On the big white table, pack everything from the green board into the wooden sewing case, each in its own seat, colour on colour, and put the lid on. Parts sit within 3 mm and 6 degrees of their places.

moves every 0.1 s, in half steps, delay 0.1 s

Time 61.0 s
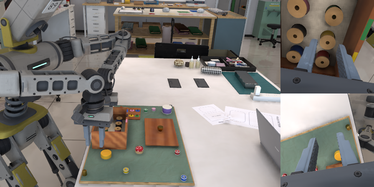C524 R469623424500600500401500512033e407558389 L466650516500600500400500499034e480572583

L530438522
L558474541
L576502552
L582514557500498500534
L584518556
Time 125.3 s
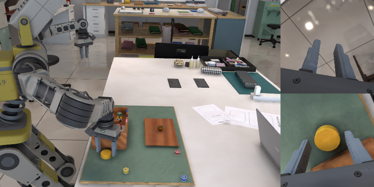C524 R472665468500600500407500537060e462581403 L414623662500600500429500430025e349581632

hold
hold
R500500500500500500480
hold
hold
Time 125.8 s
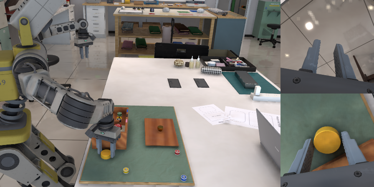C524 R472666468500600500407500537042e462581403 L414623662500600500429500430025e349581632

R500500500500500500496
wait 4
R500482500
R499462502
R498442504500498500500
R497428505499496502500
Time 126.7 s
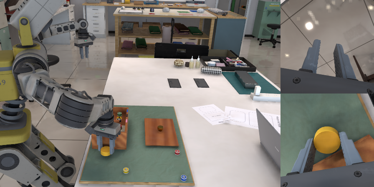C524 R472661469500600500407500537042e461580402 L414623662500600500429500430025e349581632

R498414513500494500500
R496410521500490500500
R491430536500482500500e523466525
R487458552499474502500
R487486561499470502500
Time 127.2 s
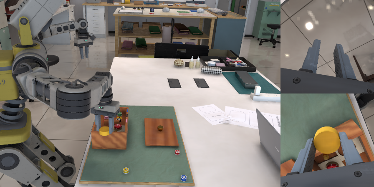C524 R470640475500600500403500526042e461574403 L414623662500600500429500430025e349581632

R488506563500470500500
R487514556500472500500
R488514546502478501500
R493508532503484499500
R496504521501490498500
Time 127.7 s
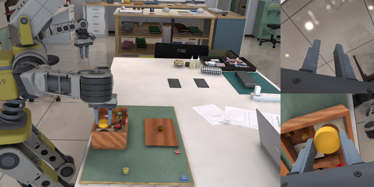C524 R467642489499600500400499502042e474571419 L414623662500600500429500430025e349580632

R500502509500496500500
hold
R500500500
hold
R500502500
R500518500e502502501
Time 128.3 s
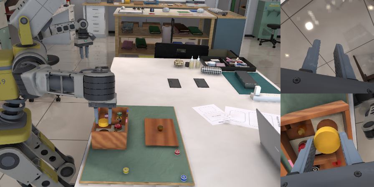C524 R467642491500600500400500499042e475571421 L414623662500600500429500430025e349580632

R498536499e504510504
R500544500e506516505
R500542500
R500530500
R500516500
